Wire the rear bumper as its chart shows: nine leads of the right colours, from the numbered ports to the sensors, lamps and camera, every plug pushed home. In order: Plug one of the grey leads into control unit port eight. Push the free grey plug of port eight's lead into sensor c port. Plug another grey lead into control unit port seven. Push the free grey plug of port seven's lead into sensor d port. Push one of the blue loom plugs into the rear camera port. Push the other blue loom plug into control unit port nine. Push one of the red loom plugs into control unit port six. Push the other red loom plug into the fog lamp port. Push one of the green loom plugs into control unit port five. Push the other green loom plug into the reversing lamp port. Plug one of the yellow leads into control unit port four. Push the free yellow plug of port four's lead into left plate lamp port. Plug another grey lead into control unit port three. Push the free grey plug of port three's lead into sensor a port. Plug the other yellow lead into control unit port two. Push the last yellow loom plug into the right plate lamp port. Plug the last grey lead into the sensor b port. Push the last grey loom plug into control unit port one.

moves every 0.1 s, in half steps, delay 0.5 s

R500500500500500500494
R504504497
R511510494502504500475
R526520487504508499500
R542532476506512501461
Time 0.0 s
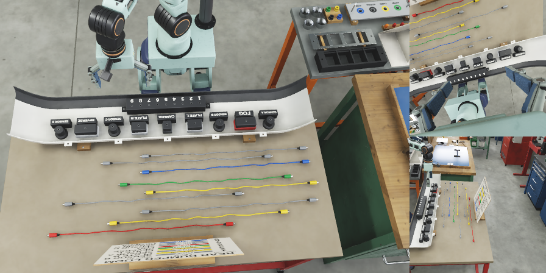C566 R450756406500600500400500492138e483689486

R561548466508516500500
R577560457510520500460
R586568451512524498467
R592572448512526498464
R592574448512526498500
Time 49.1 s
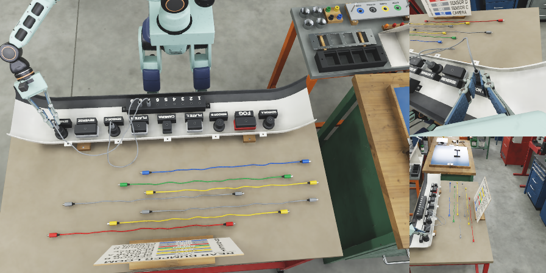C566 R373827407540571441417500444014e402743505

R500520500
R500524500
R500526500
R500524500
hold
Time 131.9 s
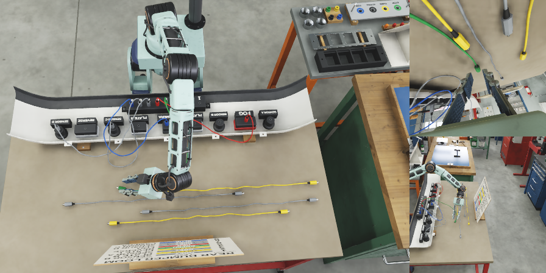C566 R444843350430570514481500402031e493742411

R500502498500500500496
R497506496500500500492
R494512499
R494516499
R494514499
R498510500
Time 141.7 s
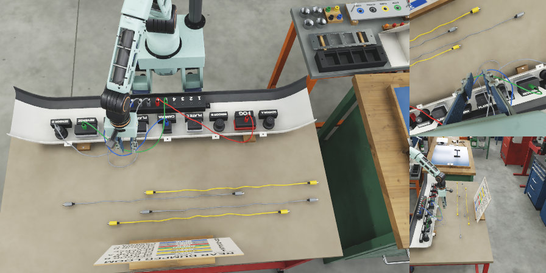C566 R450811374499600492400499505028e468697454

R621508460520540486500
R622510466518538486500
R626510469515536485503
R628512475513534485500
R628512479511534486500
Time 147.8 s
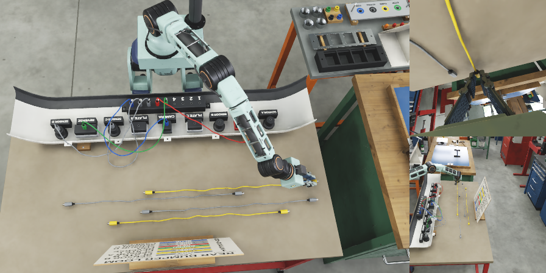C566 R618841359571571506491500600014e521756419

R373464494496500544500
R372466502498500543500
R373468517498500541500
R374472533496500542500
R379476548496500542500
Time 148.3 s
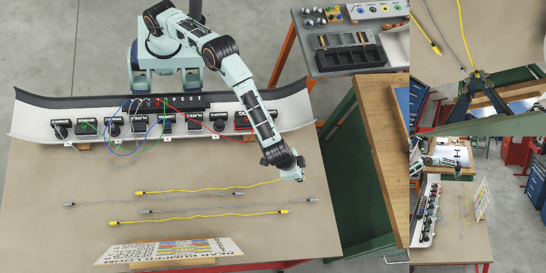C566 R596823357543590503491501600014e522737428

R384482561498500541500
R390486572500500541500
R396488581499500539500
R403490586499500535500
R404492594499500535500
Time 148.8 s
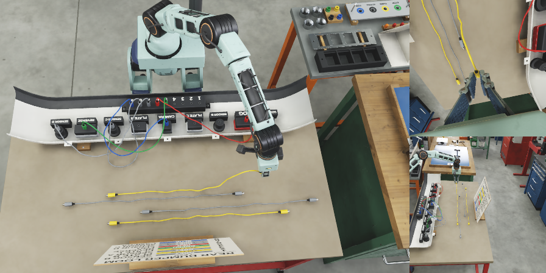C566 R565815360512599500491501600014e521725437

R409494597498502533500e496464576
R415498600498502533500e492470573
R416500602498500533500e484472564
R416498602498500531500
R418498603500502531500
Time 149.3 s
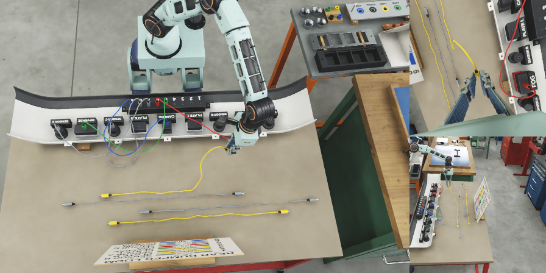C566 R536812380478598497491501600014e519710456

R416498604500502531500
R418500602500502531500
R426512592499502527500
R436528580499502525500
R462546548
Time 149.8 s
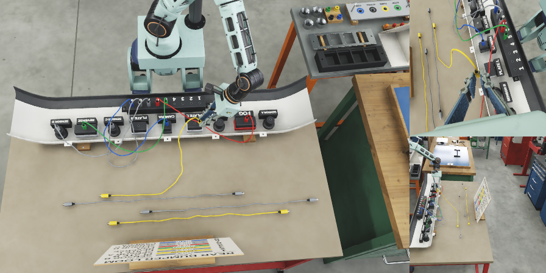C566 R512811407452588494491502600014e514700475

R485558517501500506500
R496550503
R500534500
R500514500
R500504500
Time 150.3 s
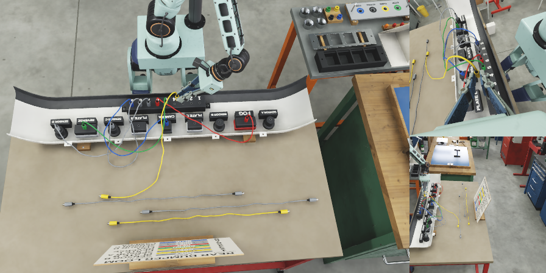C566 R490816434430572494492501600014e513698485

hold
hold
hold
hold
hold
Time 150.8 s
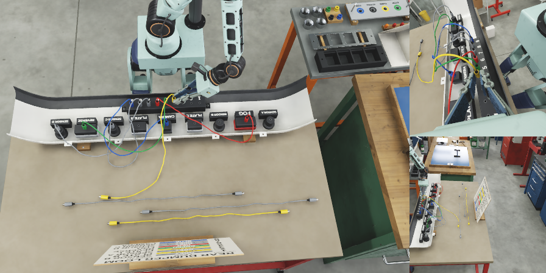C566 R489825435429571494492500600014e520703484

hold
hold
hold
hold
hold
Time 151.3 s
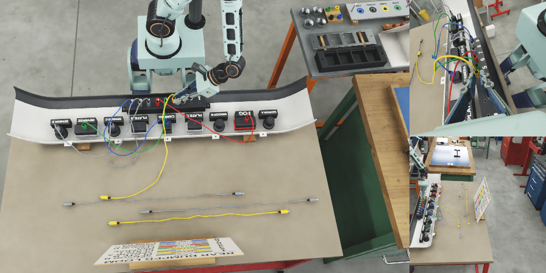C566 R489825435430571494492500600014e520703484

hold
hold
hold
R500502502
R501504504
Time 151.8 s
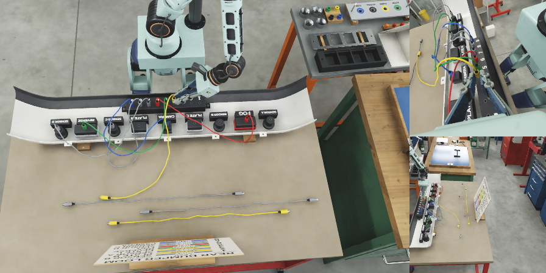C566 R489825435430571494492500600014e520703484

R501506504
R500510502
R500510500
R500510500
R500510500
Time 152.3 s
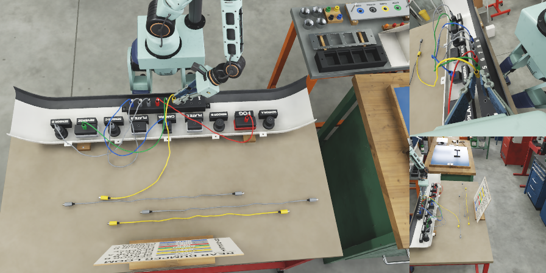C566 R489825435430571494492500600014e521703484

R500510500
R500510500
R500510500
R500512500
R500514500
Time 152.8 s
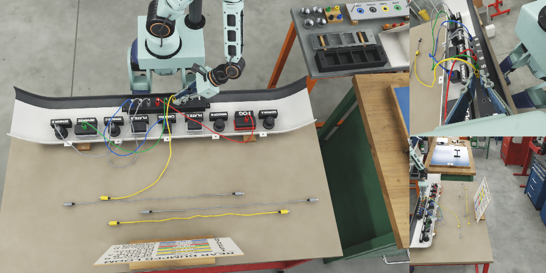C566 R489827436430571494492500600014e523704483

R500518500
R500518500
R500514500
hold
R498514500
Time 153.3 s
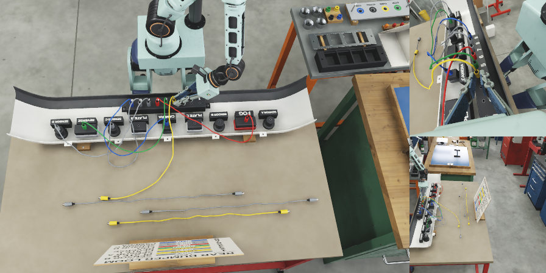C566 R489829436429570494492501600014e525706483

hold
hold
R498506500
R498500500
hold
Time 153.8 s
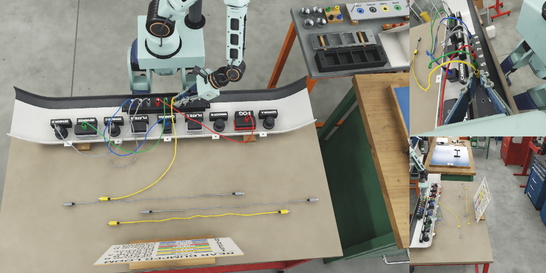C566 R489831436428569494492500600014e527707482

R498500500500500498510
R500500500500500500508
hold
R500500500
hold
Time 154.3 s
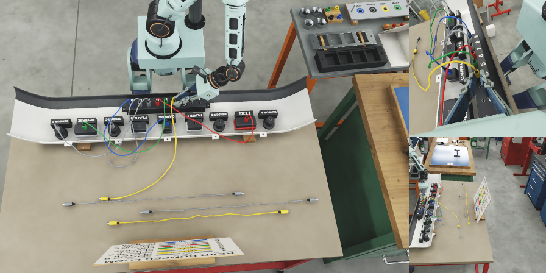C566 R489831435429571494492500600014e526707483

hold
R508492500
R516484501
R531470500500500498500
R544458494501498496503
R548450464501494485500
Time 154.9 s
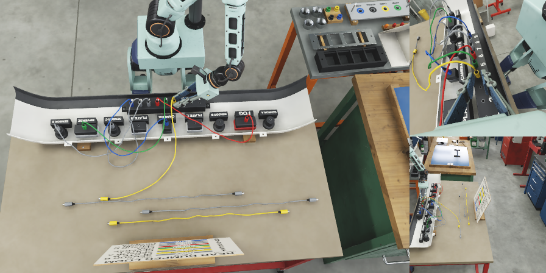C566 R489831436429571494492500600022e526706483

R549448429503488475504
R547450405506484466500
R543452396507482462503
R528456395510474459500
R510458396511464461500
